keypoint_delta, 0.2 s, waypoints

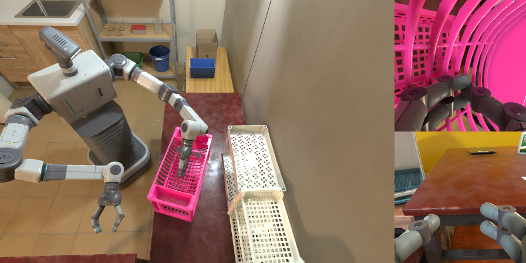R -351 883 139, 4 26 -96, -100 -1 -4, 46, tips 0 -32 145, 12 31 147, -12 31 147. L -59 907 391, -19 67 -72, -18 -74 -65, 0, tips 0 9 145, 12 3 144, -12 4 143. Camera 1138, 2 81 58, 100 -3 0

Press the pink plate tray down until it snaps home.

R502501498501500500501500500t500500500i500500500m500500500 L501513497498495496499502501t500497499i500496502m500491503
